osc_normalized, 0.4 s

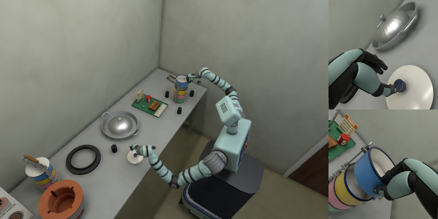R 604 -429 245, 19 -7 -98, 98 1 19, 0, tips 13 31 104, 18 42 106, 3 45 105. L 617 338 72, 18 -3 -98, -97 16 -18, 37, tips 13 -14 105, 18 -64 106, 3 -64 105. Base. Camera 119 941 1312, 32 -63 -71, -85 -52 8

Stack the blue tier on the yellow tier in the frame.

[0.000, 0.010, -0.192, 0.041, -0.061, 0.000, 1.00, 0.000, 0.000, 0.000, 0.000, 0.000, 0.000, 0.000, 0.000, 0.000, 0.000, 0.000, 0.000, 0.000, 0.000, 0.000, 0.08, 0.000, 0.000, 0.000, 0.000, 0.000, 0.000, 0.000, 0.000, 0.000, 0.000, 0.000, 0.000]
